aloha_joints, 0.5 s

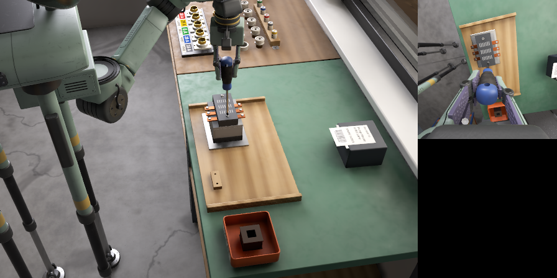R joints -43 115 52 105 53 115 32, 564 -106 270, 0 0 -100, 94 -35 0, 31. Torso joints 602. Base. Camera 219 -1094 1012, 20 69 -69, 96 -30 -1
[-0.759, 2.002, 0.908, 1.832, 0.920, 2.014, 0.553, 0.26, 0.602, 0.000, 0.000, 0.000]

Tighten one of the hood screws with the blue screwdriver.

[-0.763, 1.994, 0.910, 1.840, 0.928, 2.017, 1.438, 0.18, 0.603, 0.000, 0.000, 0.000]
